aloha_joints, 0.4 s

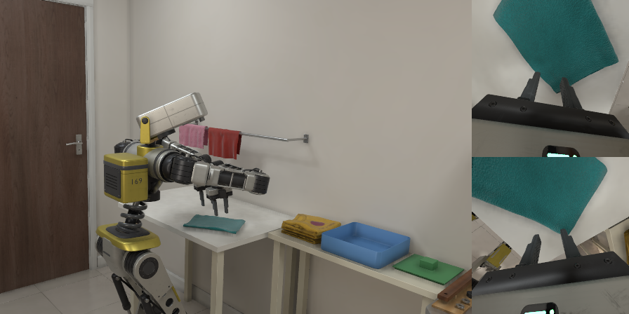R joints 77 25 -87 114 70 -94 14, 381 -52 97, 14 -3 -99, 95 -28 15, 40. L joints 95 35 -106 109 83 -73 -31, 431 108 97, 13 -3 -99, -95 28 -14, 40. Torso joints 399. Base. Camera -833 -1451 649, 67 73 -16, 74 -67 4
[1.663, 0.612, -1.847, 1.905, 1.445, -1.269, -0.539, 0.37, 1.350, 0.445, -1.510, 1.987, 1.229, -1.644, 0.242, 0.36, 0.399, 0.000, 0.000, 0.000]

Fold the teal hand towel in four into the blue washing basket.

[1.654, 0.549, -1.847, 1.708, 1.568, -1.270, -0.999, 0.37, 1.315, 0.353, -1.474, 1.898, 1.271, -1.689, 0.529, 0.36, 0.398, 0.000, 0.000, 0.000]
